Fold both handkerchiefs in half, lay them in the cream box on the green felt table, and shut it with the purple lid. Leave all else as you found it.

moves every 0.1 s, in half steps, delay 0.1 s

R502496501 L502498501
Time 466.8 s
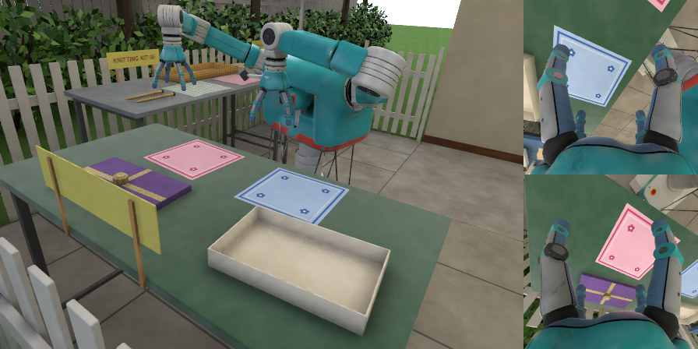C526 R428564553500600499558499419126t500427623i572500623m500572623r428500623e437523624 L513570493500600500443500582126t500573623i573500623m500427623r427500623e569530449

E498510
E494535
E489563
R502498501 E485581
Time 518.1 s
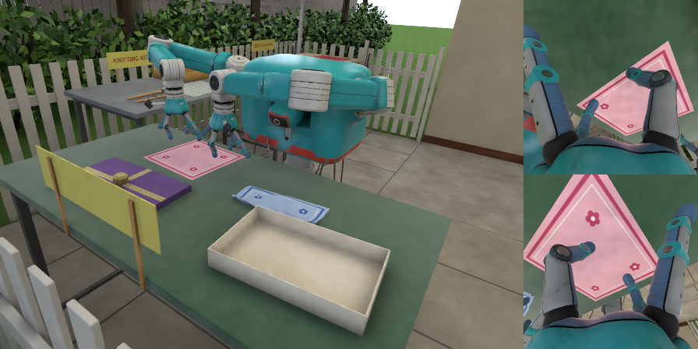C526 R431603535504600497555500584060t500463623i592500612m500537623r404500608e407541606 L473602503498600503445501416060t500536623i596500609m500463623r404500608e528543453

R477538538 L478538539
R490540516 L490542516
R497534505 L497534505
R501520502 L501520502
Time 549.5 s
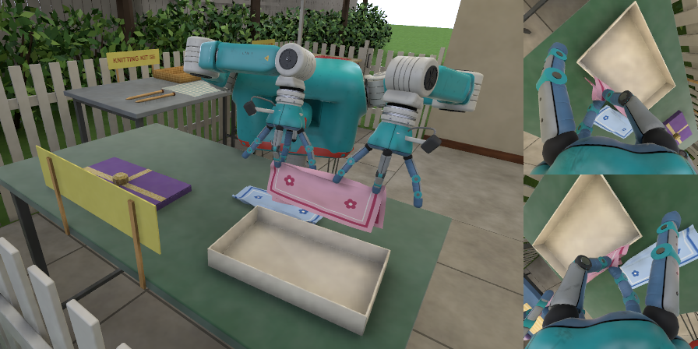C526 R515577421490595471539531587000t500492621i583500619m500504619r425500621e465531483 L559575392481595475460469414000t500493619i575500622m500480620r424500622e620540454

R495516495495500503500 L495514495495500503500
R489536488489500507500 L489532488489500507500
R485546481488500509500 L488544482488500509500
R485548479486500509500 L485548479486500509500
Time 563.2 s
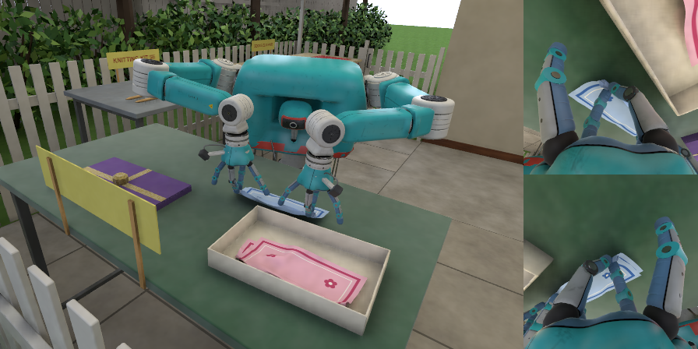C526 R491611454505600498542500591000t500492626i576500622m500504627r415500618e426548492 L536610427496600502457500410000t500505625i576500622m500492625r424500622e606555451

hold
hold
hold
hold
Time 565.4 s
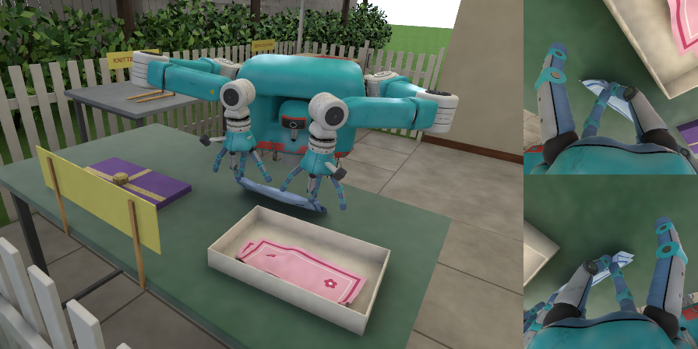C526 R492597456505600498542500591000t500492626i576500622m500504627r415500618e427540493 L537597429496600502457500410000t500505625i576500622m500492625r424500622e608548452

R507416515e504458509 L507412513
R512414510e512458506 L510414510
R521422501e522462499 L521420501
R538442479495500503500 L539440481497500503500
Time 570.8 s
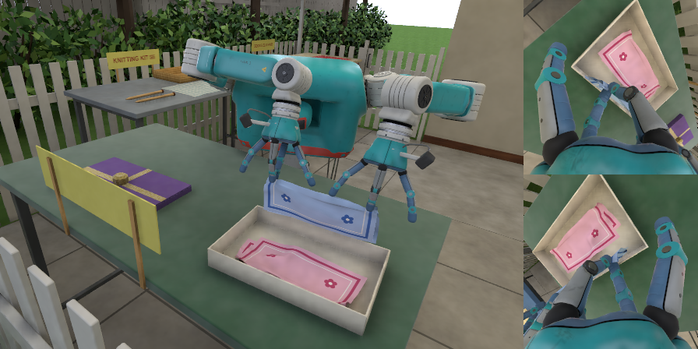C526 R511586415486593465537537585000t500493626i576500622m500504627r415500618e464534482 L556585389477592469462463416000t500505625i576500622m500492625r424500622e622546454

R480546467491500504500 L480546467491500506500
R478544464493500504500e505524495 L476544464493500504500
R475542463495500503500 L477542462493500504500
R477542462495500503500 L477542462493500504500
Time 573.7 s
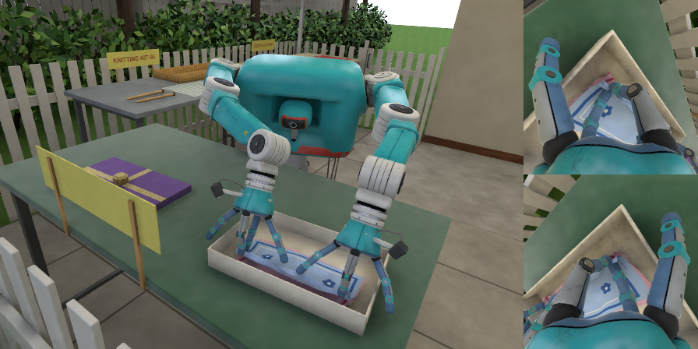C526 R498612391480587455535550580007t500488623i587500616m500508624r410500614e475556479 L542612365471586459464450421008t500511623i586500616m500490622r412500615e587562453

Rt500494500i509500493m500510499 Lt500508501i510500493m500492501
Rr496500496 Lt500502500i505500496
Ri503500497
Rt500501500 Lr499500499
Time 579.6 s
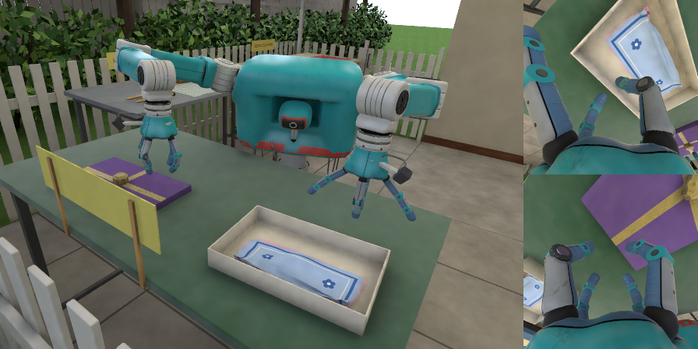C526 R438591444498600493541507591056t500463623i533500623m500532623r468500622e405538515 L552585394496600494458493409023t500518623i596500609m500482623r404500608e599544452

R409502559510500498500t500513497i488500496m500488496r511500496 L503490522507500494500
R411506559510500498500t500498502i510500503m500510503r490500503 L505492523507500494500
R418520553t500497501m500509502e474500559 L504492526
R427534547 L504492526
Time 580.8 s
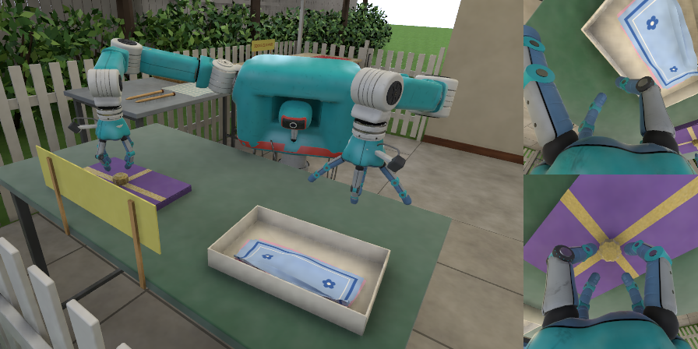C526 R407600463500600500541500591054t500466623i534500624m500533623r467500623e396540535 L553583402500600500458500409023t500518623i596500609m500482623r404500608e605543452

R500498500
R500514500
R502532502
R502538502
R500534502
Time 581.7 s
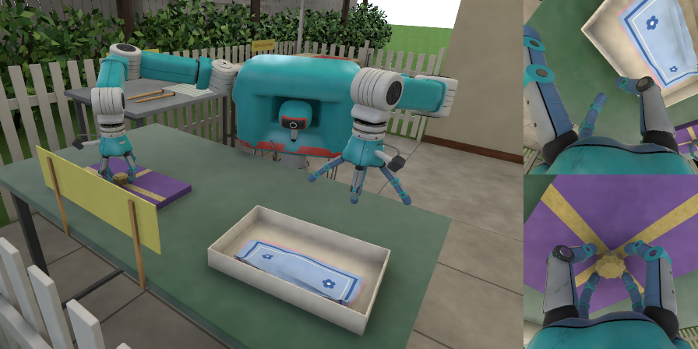C526 R408612462500600500541500591054t500466623i534500624m500533623r467500623e395544533 L553583402500600500458500409023t500518623i596500609m500482623r404500608e604543452

hold
hold
Rt500504500i495500500m500495500r504500500
Rt500505500i494500500r505500500
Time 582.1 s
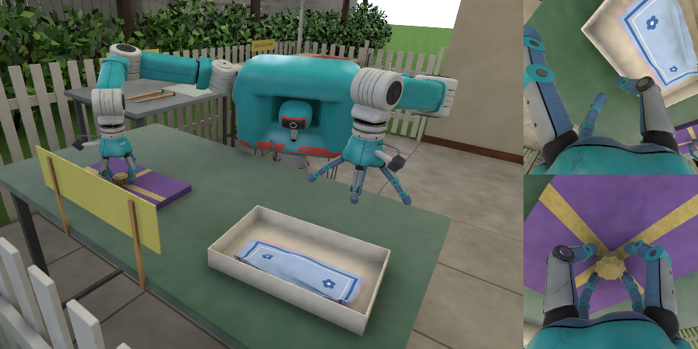C526 R407612463500600500541500591052t500467623i533500624m500533623r467500623e395544534 L553583402500600500458500409023t500518623i596500609m500482623r404500608e604543452

Rt500505500i494500500m500494500r505500500
Rt500505500i494500500m500494500r505500500
Rt500505500i494500500m500494500r505500500
Rt500505500i494500500m500494500r505500500
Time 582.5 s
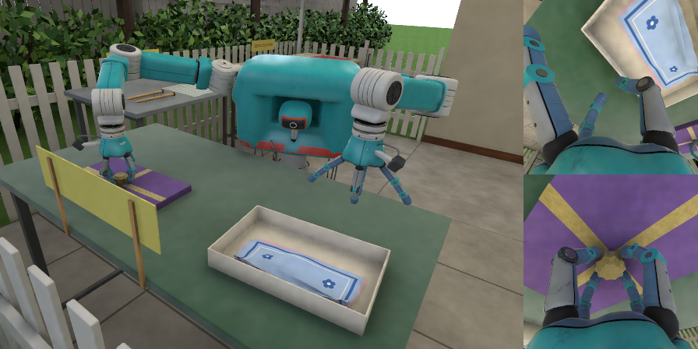C526 R407612463500600500541500591038t500474623i526500624m500526623r473500623e395544534 L553583402500600500458500409023t500518623i596500609m500482623r404500608e604543452

Rt500505500i494500500m500494500r505500500
Rt500504498i492500497m500492497r507500497
Rt500515493i477500488m500478488r522500489
Rt500524486i466500477m500466477r534500478
Rt500521489i470500482m500470482r530500483
Rt500518491i473500485m500473486r527500486
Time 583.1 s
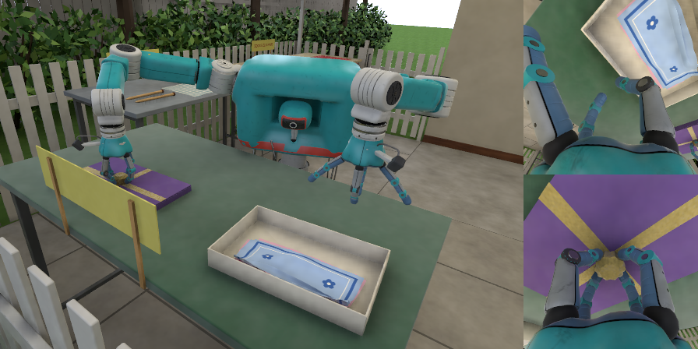C526 R407612463500600500541500591032t500477622i522500623m500522623r476500622e395544534 L553583402500600500458500409023t500518623i596500609m500482623r404500608e604543452

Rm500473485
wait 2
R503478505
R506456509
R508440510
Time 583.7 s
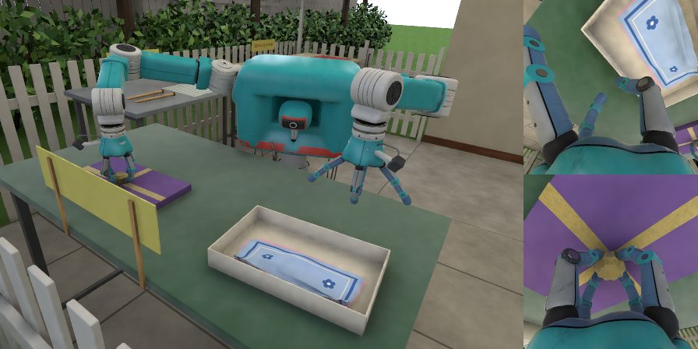C526 R408609463500600500541500591032t500477622i522500623m500523623r476500622e395543535 L553583402500600500458500409023t500518623i596500609m500482623r404500608e604543452

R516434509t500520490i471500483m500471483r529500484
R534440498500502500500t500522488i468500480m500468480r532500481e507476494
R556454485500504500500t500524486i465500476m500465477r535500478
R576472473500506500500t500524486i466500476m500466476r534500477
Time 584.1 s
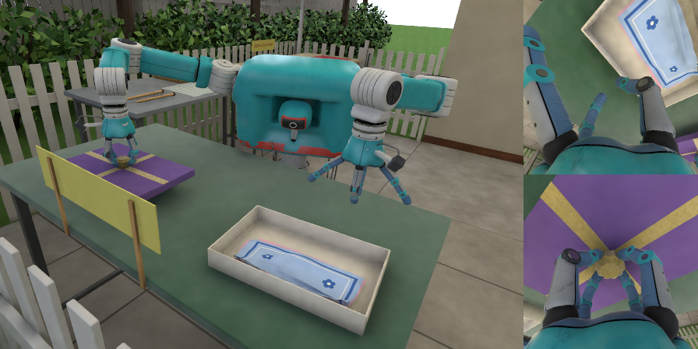C526 R413597463500600499542501591005t500489617i507500616m500508616r491500616e396538534 L553583402500600500458500409023t500518623i596500609m500482623r404500608e604543452

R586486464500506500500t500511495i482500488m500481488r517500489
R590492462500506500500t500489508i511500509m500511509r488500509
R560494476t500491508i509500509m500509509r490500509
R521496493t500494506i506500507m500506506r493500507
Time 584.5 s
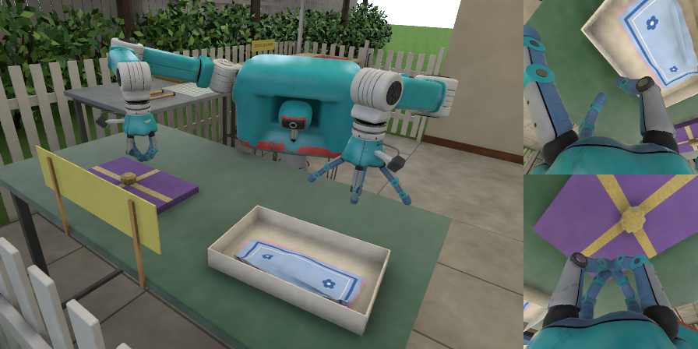C526 R432594456500600500545500589007t500489619i508500619m500509619r491500618e401539522 L553583402500600500458500409023t500518623i596500609m500482623r404500608e604543452

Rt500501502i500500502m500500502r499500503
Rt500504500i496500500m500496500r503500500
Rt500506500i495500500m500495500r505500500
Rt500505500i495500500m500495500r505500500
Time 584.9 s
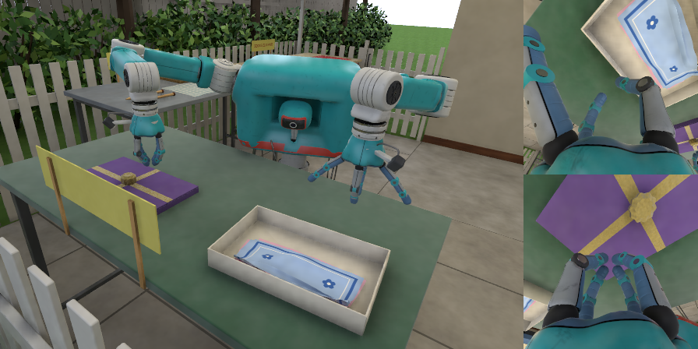C526 R432594456500600499546500589010t500487623i510500623m500511623r488500623e401539522 L553583402500600500458500409023t500518623i596500609m500482623r404500608e605543452

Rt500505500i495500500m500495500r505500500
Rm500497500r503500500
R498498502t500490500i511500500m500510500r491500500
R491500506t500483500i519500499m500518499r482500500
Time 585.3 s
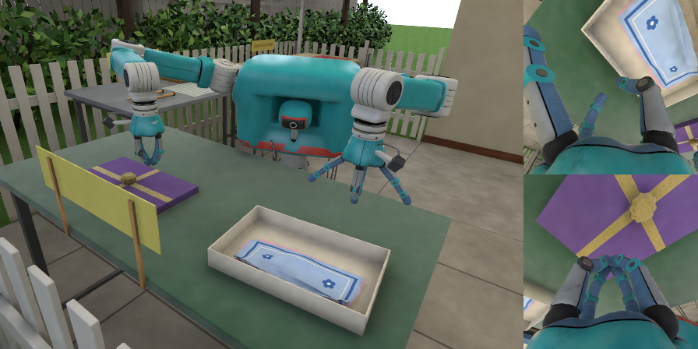C526 R432594456500600499546500589004t500491624i508500624m500509624r491500624e401539522 L553583402500600500458500409023t500518623i596500609m500482623r404500608e605543452

R483502508t500480499i525500499m500524499r476500499
R480504511t500483500r481500500
R474504512r489500500
R469506515t500495500m500505500
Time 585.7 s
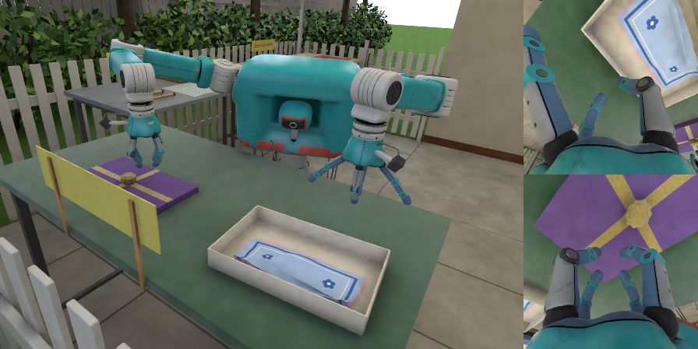C526 R429595457500600499546500589047t500469623i530500623m500530623r469500623e399539525 L553583402500600500458500409023t500518623i596500609m500482623r404500608e605543452

R465508516
R463510517
R463510517
R466508514
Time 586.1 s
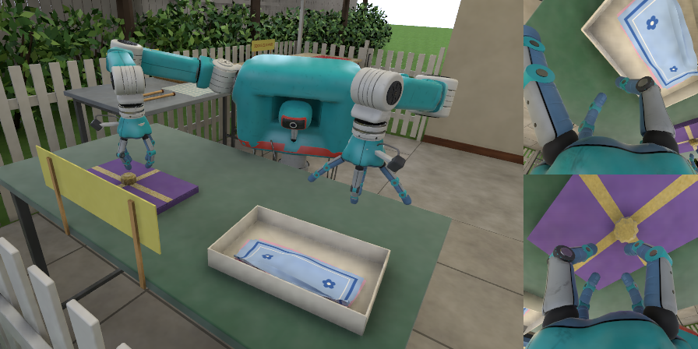C526 R421598460500600499546500589053t500467623i533500623m500533623r467500623e397540530 L553583402500600500458500409023t500518623i596500609m500482623r404500608e605543452

R472504512
R478504511
R481502508
R487502507
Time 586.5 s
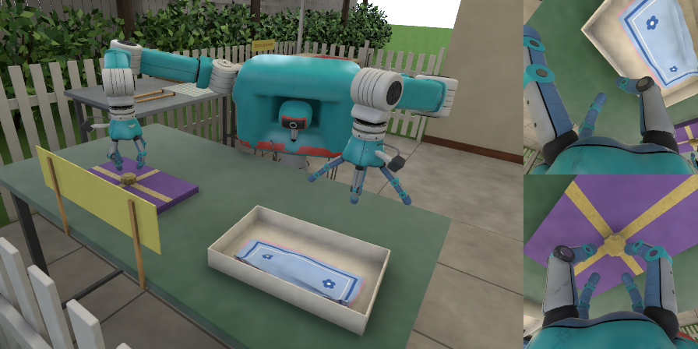C526 R415600462500600499546500589053t500467623i533500623m500533623r467500623e396541534 L553583402500600500458500409023t500518623i596500609m500482623r404500608e604543452

R493500506
hold
hold
R500500502
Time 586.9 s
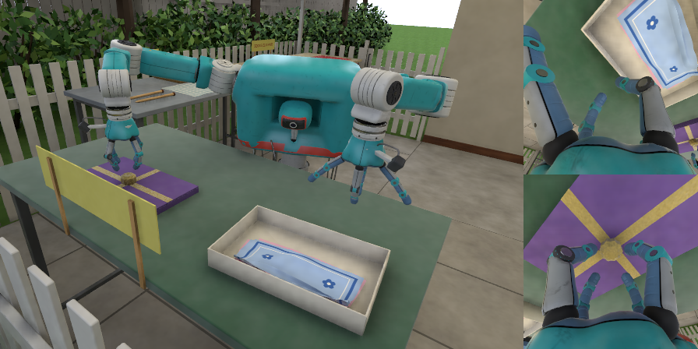C526 R413600463500600499546501589053t500467623i533500623m500533623r467500623e396541534 L553583402500600500458500409023t500518623i596500609m500482623r404500608e604543452

R498516502
R498534502
R500540502
R500538502
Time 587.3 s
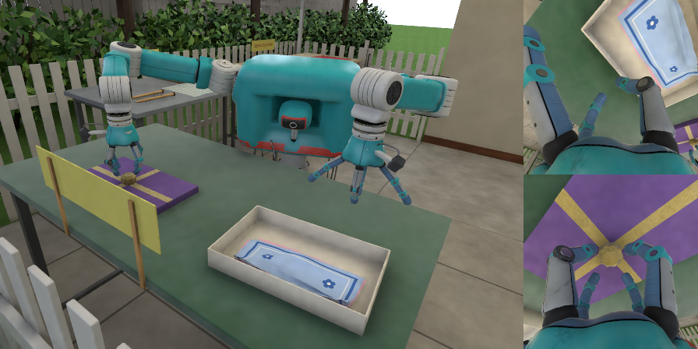C526 R413607463500600500546500589053t500467623i533500623m500533623r467500623e395543534 L553583402500600500458500409023t500518623i596500609m500482623r404500608e604543452

R500532502
R500526502e501502496
R500514500e502496498
Re500500500
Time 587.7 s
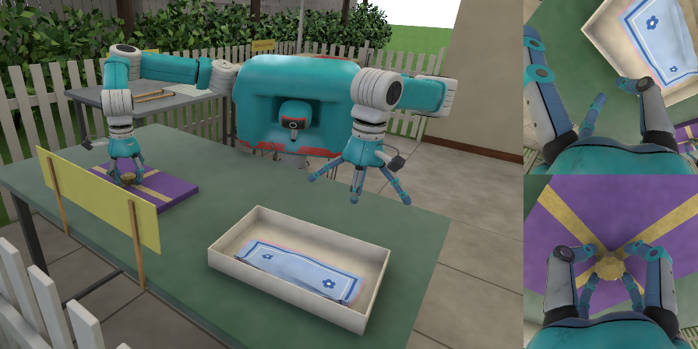C526 R413613463500600499546500589053t500467623i533500623m500533623r467500623e395544533 L553583402500600500458500409023t500518623i596500609m500482623r404500608e604543452

hold
hold
Rt500505500i496500500m500496500r504500500
Ri495500500r505500500
Rt500505500i495500500m500495500r505500500
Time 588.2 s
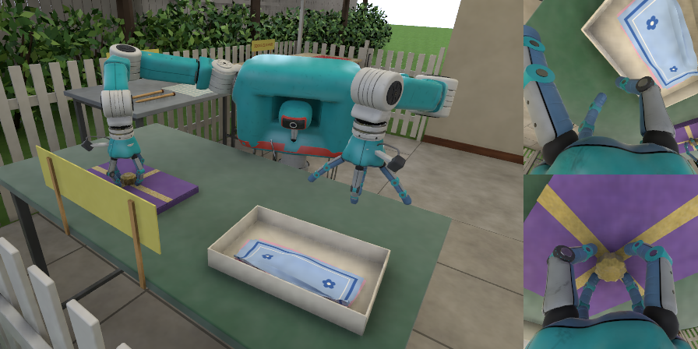C526 R413613463500600499546501589049t500469623i532500623m500532623r468500623e395544533 L553583402500600500458500409023t500518623i596500609m500482623r404500608e605543452

Rt500505500i495500500m500496500r505500500
Rt500505500i495500500m500496500r505500500
Rt500505500i495500500m500496500r505500500
Rt500505500i495500500m500496500r505500500
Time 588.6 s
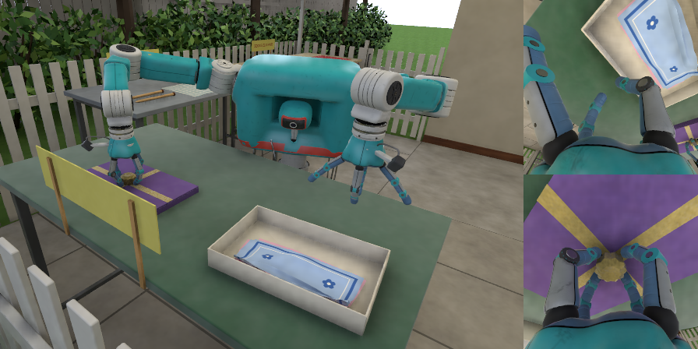C526 R413613463500600499546501589038t500475623i526500623m500527623r473500623e395544533 L553583402500600500458500409023t500518623i596500609m500482623r404500608e604543452

Rt500501500i495500500m500496500r501500500
Rt500502499i498500499m500499499r503500499
Rt500512495i484500493m500484494r518500493
Rt500523488i471500483m500471484r531500483
Rt500528483i464500475m500463476r538500474
hold
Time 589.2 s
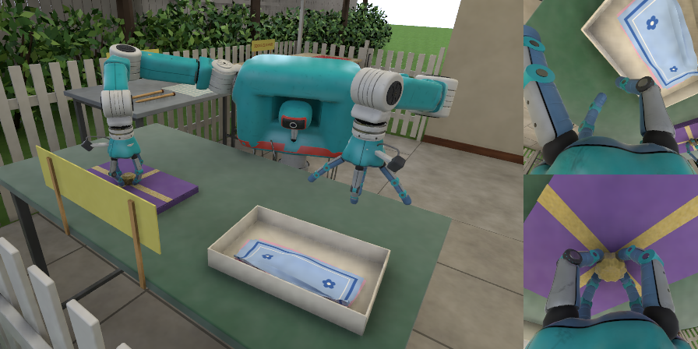C526 R413613463500600499546500589032t500478623i522500622m500524622r476500623e395544533 L553583402500600500458500409023t500518623i596500609m500482623r404500608e604543452

R500496502r537500475
Rt500526484
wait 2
R503476503
R503456505
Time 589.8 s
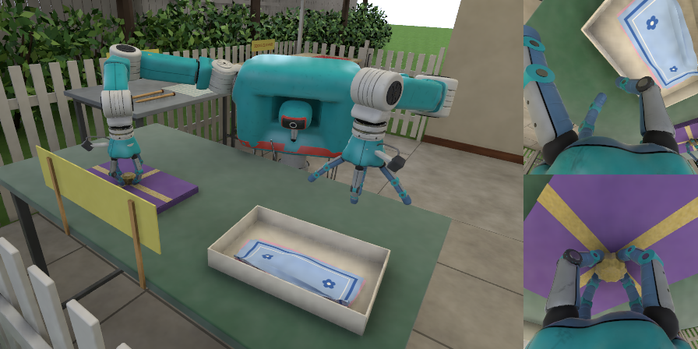C526 R413611463500600499546500589032t500479623i522500622m500524622r476500623e395544533 L553583402500600500458500409023t500518623i596500609m500482623r404500608e604543452

R506444507
R511440504
R528444496500502500500
R546452486500504500500
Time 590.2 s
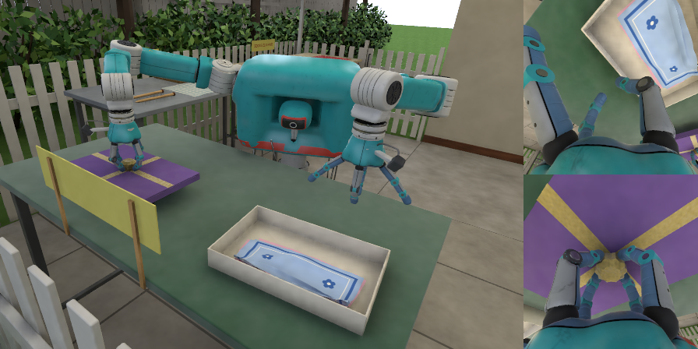C526 R416600463500600499546501589032t500479623i522500622m500524622r476500623e396540534 L553583402500600500458500409023t500518623i596500609m500482623r404500608e604543452

R564470473500504500500
R577484466500506500500
R584490463500506500500e527496439
R583490461500506500500
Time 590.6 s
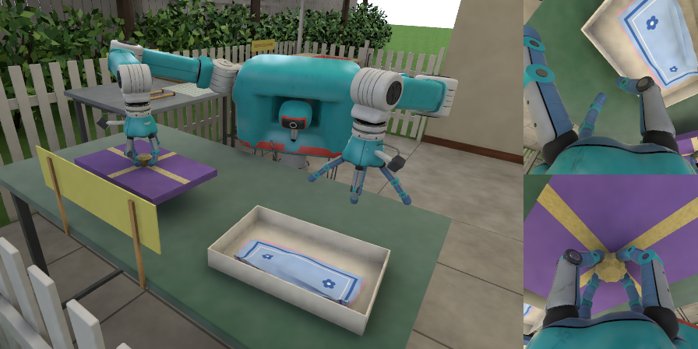C526 R432596457500600499550500587031t500479623i522500622m500524622r476500623e400539523 L553583402500600500458500409023t500518623i596500609m500482623r404500608e604543452

R582490461500506500500
R582490463500506500500
R580490464500506500500
R575490467498506500500e543498445
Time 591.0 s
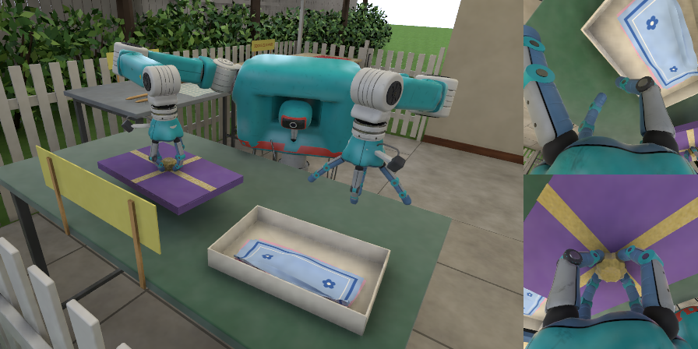C526 R450594448500600500554500584031t500479623i522500622m500524622r476500623e409540509 L553583402500600500458500409023t500518623i596500609m500482623r404500608e605543452

R560492474498504500500e536496459
R539494483e528494471
R521496491500502498500e513498487
hold
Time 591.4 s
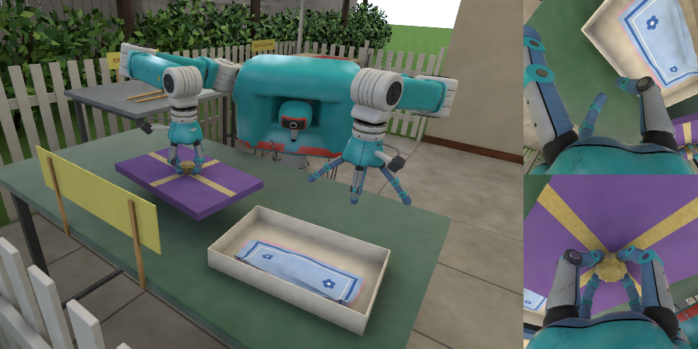C526 R460594444500600500556500583031t500479623i522500622m500524622r476500623e415539503 L553583402500600500458500409023t500518623i596500609m500482623r404500608e605543452

hold
hold
B500500501
R500496502 B500500508
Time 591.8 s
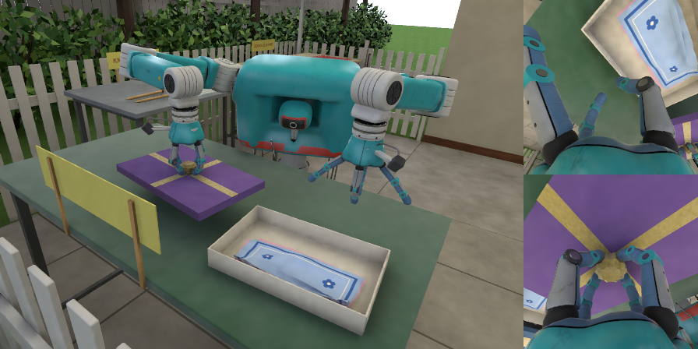C526 R460594444501600499556500583031t500479623i522500622m500524622r476500623e415539503 L553583402500600500458500409023t500518623i596500609m500482623r404500608e605543452

B500500521
R502496502 B500500537
R504496501 L505496503 B500502549
R502496500500500502500 L504498501 B500503558
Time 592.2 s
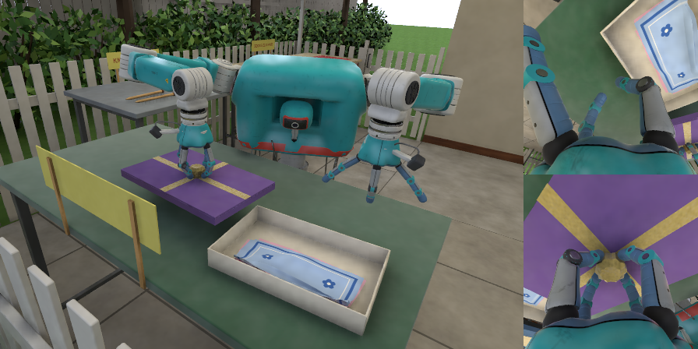C526 R470593437501600499547500588031t500479623i522500622m500524622r476500623e420539491 L567583405500600500467500406023t500518623i596500609m500482623r404500608e613543459

B500505566
R502496500 B500508569
R502496502 L502496502 B500511567
B500514563
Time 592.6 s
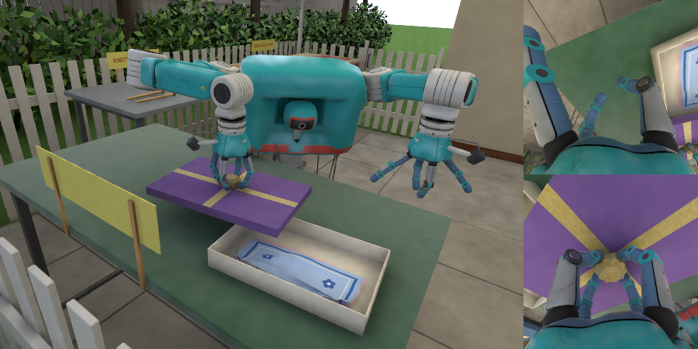C526 R494593425500600500528500596031t500479623i522500622m500524622r476500623e434539467 L596583414500600500487500401023t500518623i596500609m500482623r404500608e630543477

B501516559
L500498500 B502519551
B501521536
B501523519
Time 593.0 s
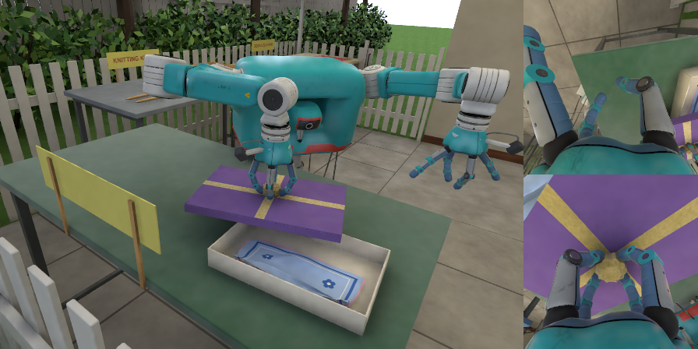C526 R514593419500600500513500599031t500479623i522500622m500524622r476500623e448539451 L616583423500600500503500400023t500518623i596500609m500482623r404500608e640543491

L493494502 B500524511
R501496504
R497496503
L498496501
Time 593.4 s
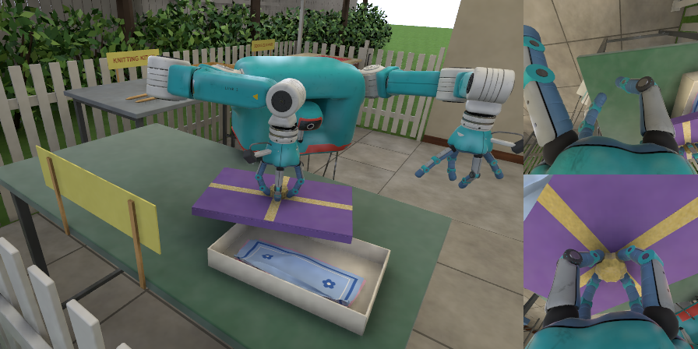C526 R515593418500600500511500599031t500479623i522500622m500524622r476500623e449539450 L618583425500600500505500400023t500518623i596500609m500482623r404500608e640543492

hold
hold
hold
R506496485500506500500 B500500500
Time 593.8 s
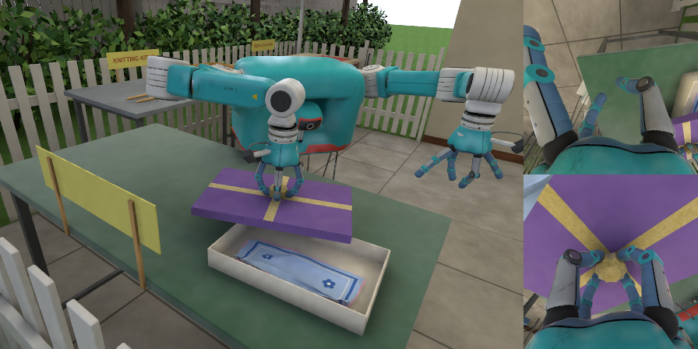C526 R515593418500600500511500599031t500479622i522500622m500524622r476500623e449539450 L618583424500600500505500400023t500518623i596500609m500482623r404500608e640543492

R516498465500514500500
R525500445500520500500
R526500432498524499500
R527502431498526499500
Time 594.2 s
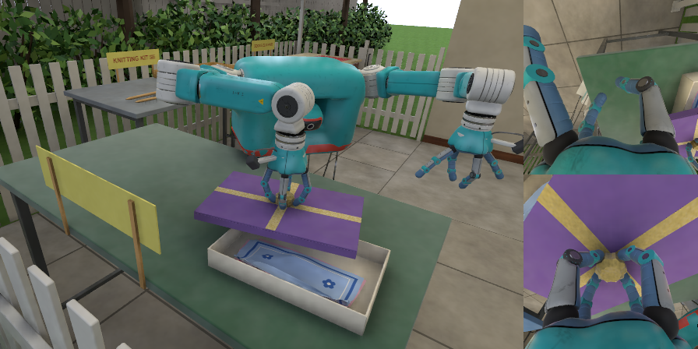C526 R520594407500600500525500597031t500479622i522500622m500524622r476500623e459541447 L618583424500600500505500400023t500518623i596500609m500482623r404500608e640543492

R524504434500524500500
R521506437500516500500i465500477m499464475
R515510444498508499500
R510510455498506499500
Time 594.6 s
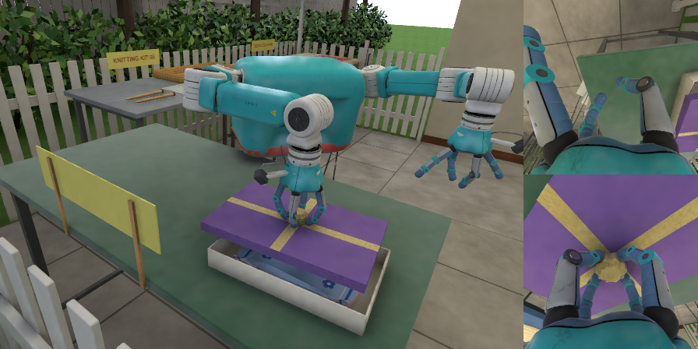C526 R525596393500600500537500593031t500479623i522500622m500523622r476500623e474545445 L618583424500600500505500400023t500518623i596500609m500482623r404500608e640543492

R506506469498504499500
R505502483
R502498494
hold
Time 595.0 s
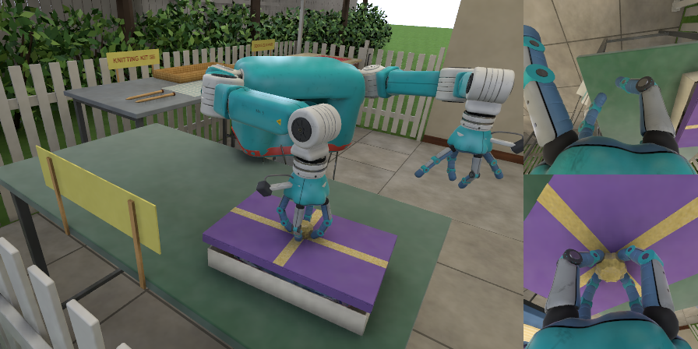C526 R526598388501600500539500592031t500479623i522500622m500523622r476500623e481547446 L618583424500600500505500400023t500518623i596500609m500482623r404500608e640543492

hold
R503504505495500503500
R504514507490500506500
R504516509490500506500e488496497
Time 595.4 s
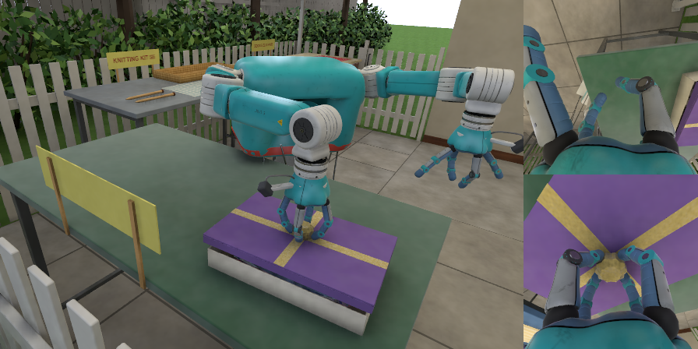C526 R527600389498600496539504592031t500479623i522500622m500523622r476500623e479547446 L618583424500600500505500400023t500518623i596500609m500482623r404500608e640543492

R501512504493500502500
R498506499
R495506495
R495508495502500499500
